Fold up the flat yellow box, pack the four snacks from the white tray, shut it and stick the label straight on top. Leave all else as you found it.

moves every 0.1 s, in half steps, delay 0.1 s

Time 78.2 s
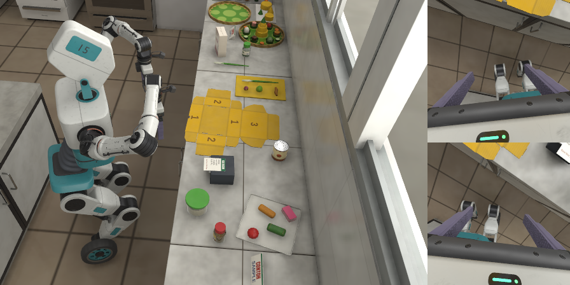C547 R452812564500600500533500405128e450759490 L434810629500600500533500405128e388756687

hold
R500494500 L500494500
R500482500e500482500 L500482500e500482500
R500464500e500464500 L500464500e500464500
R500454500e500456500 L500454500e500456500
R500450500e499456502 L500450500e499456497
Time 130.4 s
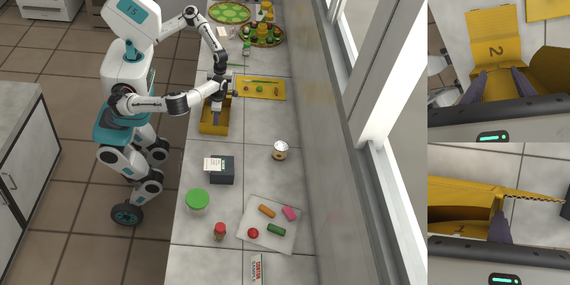C547 R522839601501600501489501401000e479755542 L526841656501600500599499489062e488753717

R466498501e489480495
R469502506
R489508502
R498522499
R498536499
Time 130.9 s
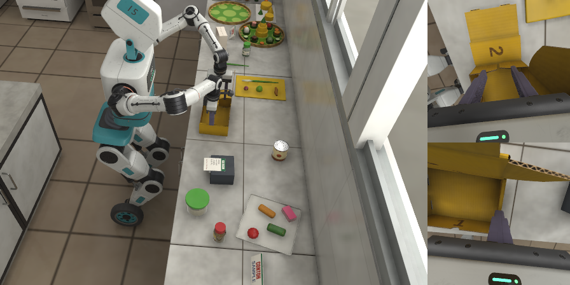C547 R517839602501600500489500401000e477752541 L526841656501600500599499489061e488753717

R499540497
hold
hold
R499528497
R500516500
R500514500
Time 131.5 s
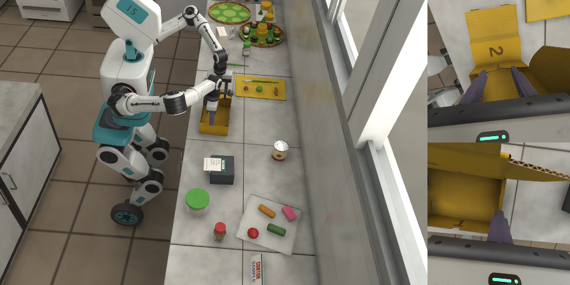C547 R517839602501600500489501401000e477753540 L526841656501600500599499489061e488753717

hold
hold
R499506497
R499500494
R498498489
R498500484
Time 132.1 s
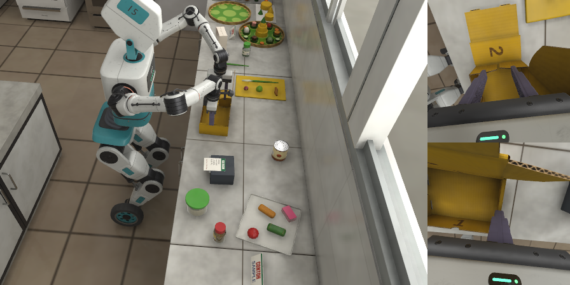C547 R516839601500600500489500401000e477753540 L526841656501600500599499489061e487753717

R501510488
R502516497
R503516499
hold
hold
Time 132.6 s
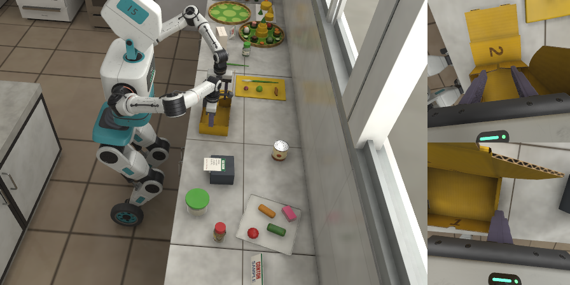C547 R516839599501600501489501401000e476753538 L526841656501600500599499489061e488753717

R503506499
R503498502
R510496514
R517500521
R511506512
R504512501
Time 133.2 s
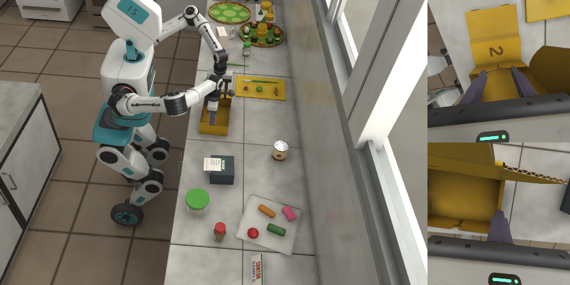C547 R518838601500600500489500401000e478753541 L526841656501600500599499489061e488753717

R501520496
R500530493e503506502
R500540493
R500548493
R500550493
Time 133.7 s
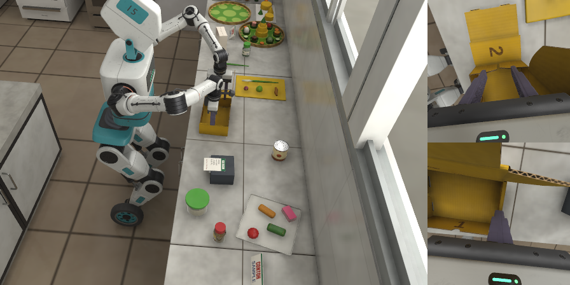C547 R518839602501600501489501401000e477753541 L526841656501600500599499489062e488753717

hold
hold
R503522495
R508500496498500503534
R509494497
R510494499
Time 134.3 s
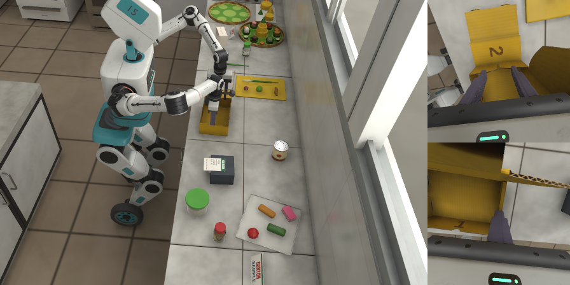C547 R518839602499600500489500401000e478754541 L526841656501600500599499489062e487753717

R506498502
R504504501
R503534499
R500564500
R499576502e514526507
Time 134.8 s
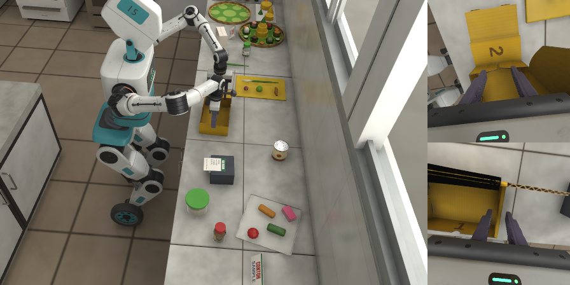C547 R520840601500600500489500401034e479755542 L526841656501600500599499489062e488753717

R502570501
R503544499
hold
hold
R502500501500500500466
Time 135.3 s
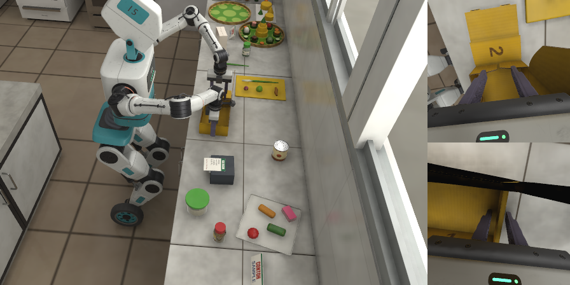C547 R519854601500600500489500401034e481760543 L526841656501600500599499489062e488753717

hold
hold
hold
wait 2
R501502503500500500500
R502504501493500500500
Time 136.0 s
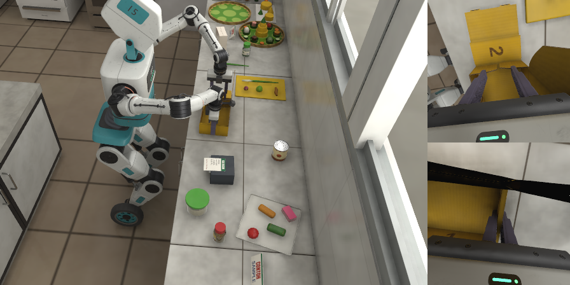C547 R519854601500600500489500401009e481760543 L526841656501600500599499489062e488753717

R501506498484502502500
R502510494477502502500
R500514493469500503500
R500512493472500503500
R501512496
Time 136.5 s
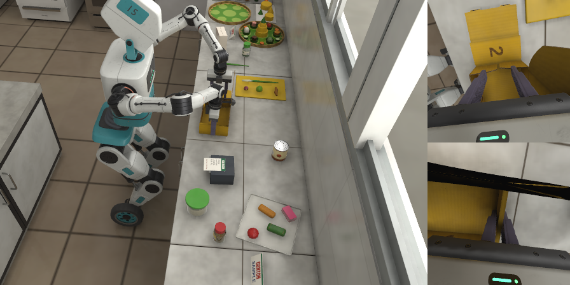C547 R519854601499600491488491401013e483759548 L526841656501600500599499489062e488753717

hold
hold
R501512496487500501521
hold
hold
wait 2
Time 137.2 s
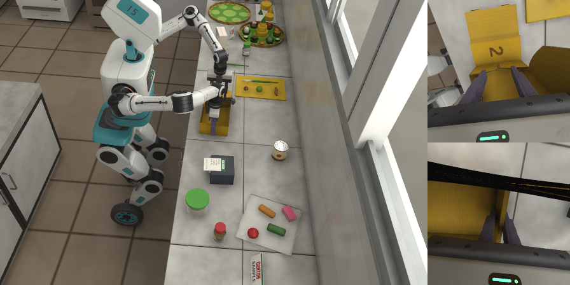C547 R519855600498599488489487401029e483759550 L526841656501600500599499489062e488753717

hold
R502482504503500499500
R503448507516500498500
R503420507523502498500
R501414506520500499500e468466454
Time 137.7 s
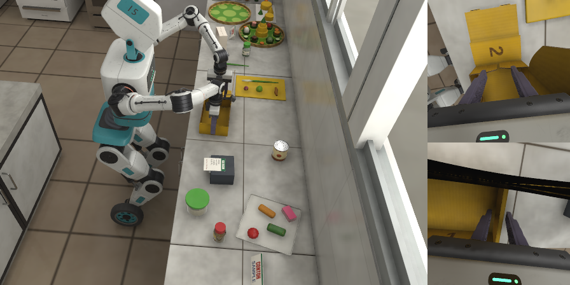C547 R520848601499600492488492401035e482757548 L526841656501600500599499489062e487753717

R502434504513500499500
R501470503
hold
hold
R503502499500500500465
R503502499
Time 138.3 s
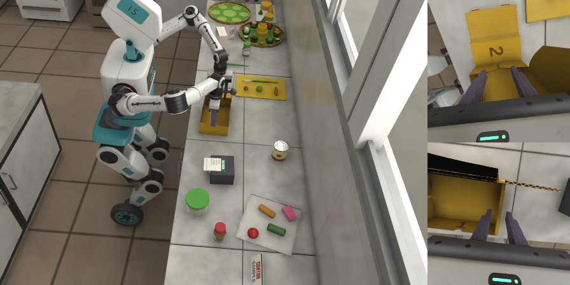C547 R519836602500600500488500401035e478752542 L526841656501600500599499489062e488753717

hold
hold
hold
hold
R499506502
